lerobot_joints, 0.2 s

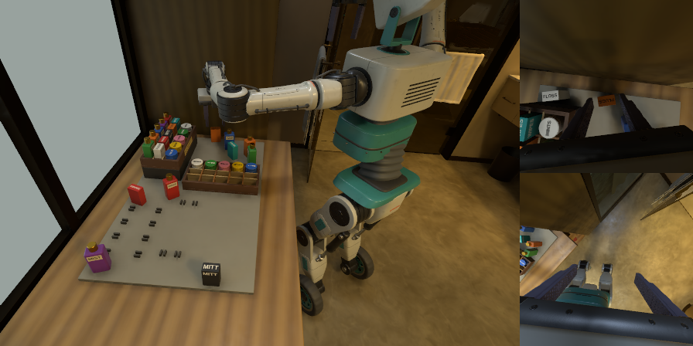R joints 152 20 -113 86 -34 99 -122, 362 -87 442, 0 0 -100, 0 -100 0, 128. L joints 73 75 -74 95 86 -72 -1, 508 424 103, 28 -11 -95, -36 -93 0, 58. Torso joints 354. Base. Camera -470 880 664, 64 -47 -61, -55 -83 6
{"right_j1.pos": 152.1, "right_j2.pos": 20.0, "right_j3.pos": -113.2, "right_j4.pos": 85.6, "right_j5.pos": -33.7, "right_j6.pos": 99.0, "right_j7.pos": -122.2, "right_grip.pos": 100, "left_j1.pos": 72.8, "left_j2.pos": 74.8, "left_j3.pos": -74.2, "left_j4.pos": 95.5, "left_j5.pos": 85.7, "left_j6.pos": -72.3, "left_j7.pos": -1.1, "left_grip.pos": 45, "t1.pos": 353.7, "forward.pos": 0.0, "left.pos": 0.0, "turn_left.pos": 0.0}

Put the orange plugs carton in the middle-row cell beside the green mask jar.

{"right_j1.pos": 152.1, "right_j2.pos": 19.9, "right_j3.pos": -113.2, "right_j4.pos": 85.6, "right_j5.pos": -33.7, "right_j6.pos": 99.0, "right_j7.pos": -122.3, "right_grip.pos": 100, "left_j1.pos": 71.3, "left_j2.pos": 74.8, "left_j3.pos": -74.7, "left_j4.pos": 95.5, "left_j5.pos": 84.8, "left_j6.pos": -70.3, "left_j7.pos": 0.0, "left_grip.pos": 45, "t1.pos": 353.7, "forward.pos": 0.0, "left.pos": 0.0, "turn_left.pos": 0.0}
